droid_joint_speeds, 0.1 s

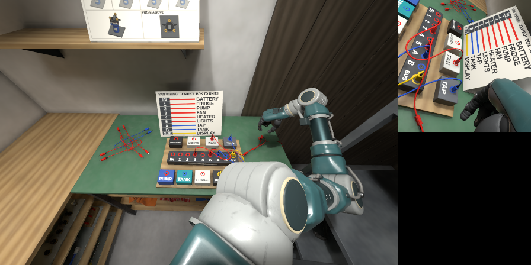R joints -49 36 86 90 88 -96 -67, 93 -625 1022, -4 -4 -100, 97 25 -4, 13, tips 15 27 124, 15 67 125, 6 44 74, -10 40 66, -21 39 59. Torso joints 802. Base. Head -54 49. Camera 95 -69 1520, 39 -52 -76, -80 -59 0

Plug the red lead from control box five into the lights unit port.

[0.00, -0.25, 0.31, -0.20, -0.23, 0.36, -0.37, 0.87, 0.000, 0.000, 0.000, 0.000, 0.000, 0.000, 0.000, 0.000, 0.000, 0.000, 0.000, 0.000, 0.000, 0.000, 0.000, 0.000, 0.000, 0.000, 0.00, 0.00, 0.00]
